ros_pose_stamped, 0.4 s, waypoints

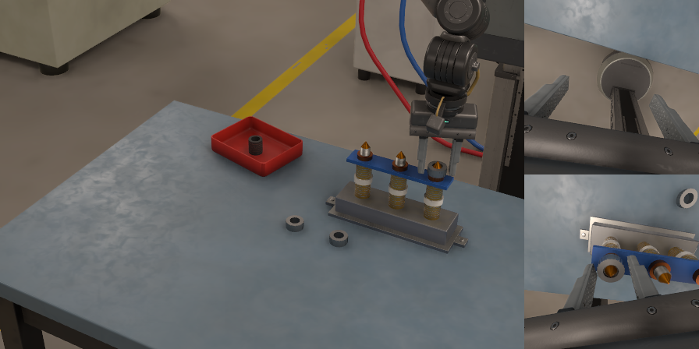R 549 -60 1000, 0 -1 -100, 34 -94 1, 43. L 346 215 1117, 0 0 -100, 0 -100 0, 110. Base. Camera 1846 272 1851, -74 -39 -55, -46 89 -1
right_pose: {position: {x: 0.5495, y: -0.0599, z: 1.0001}, orientation: {x: 0.985, y: 0.172, z: 0.000, w: 0.003}}
right_gripper: {position: 0.0430}
left_pose: {position: {x: 0.3463, y: 0.2154, z: 1.1170}, orientation: {x: -1.000, y: -0.001, z: 0.000, w: 0.000}}
left_gripper: {position: 0.1100}
base: {forward: 0.0000, left: 0.0000, turn_left: 0.000}

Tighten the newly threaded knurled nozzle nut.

right_pose: {position: {x: 0.5494, y: -0.0593, z: 1.0006}, orientation: {x: 0.800, y: 0.600, z: 0.000, w: 0.002}}
left_pose: {position: {x: 0.3463, y: 0.2152, z: 1.1172}, orientation: {x: -1.000, y: -0.001, z: 0.000, w: 0.000}}
